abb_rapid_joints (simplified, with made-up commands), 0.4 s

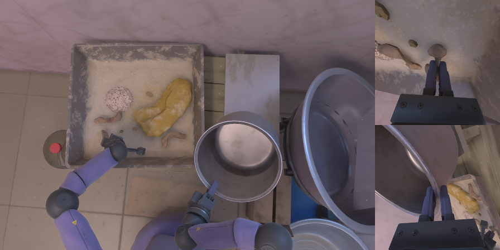R joints 144 13 -114 137 66 -100 57, 406 -61 237, 77 -29 -57, -51 27 -82, 10. L joints 111 51 -122 85 -118 64 -49, 486 324 38, 20 40 -89, -97 18 -13, 5. Torso joints 17. Camera 445 20 1128, 14 3 -99, 20 -98 0
T_ROB_R: MoveAbsJ [144.1,13.0,-114.2,137.4,65.9,-100.2,56.8], v10, fine, tool0;
T_ROB_R: g_MoveTo 9.7;
T_ROB_L: MoveAbsJ [110.6,50.7,-122.3,85.2,-117.6,64.0,-49.5], v10, fine, tool0;
T_ROB_L: g_MoveTo 4.5;
Set_torso [17.4];

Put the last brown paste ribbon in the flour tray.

T_ROB_R: MoveAbsJ [144.1,12.7,-114.6,137.5,65.3,-100.6,57.2], v10, fine, tool0;
T_ROB_R: g_MoveTo 7.4;
T_ROB_L: MoveAbsJ [109.5,50.0,-122.5,84.3,-118.3,63.3,-48.9], v20, fine, tool0;
T_ROB_L: g_MoveTo 29.5;
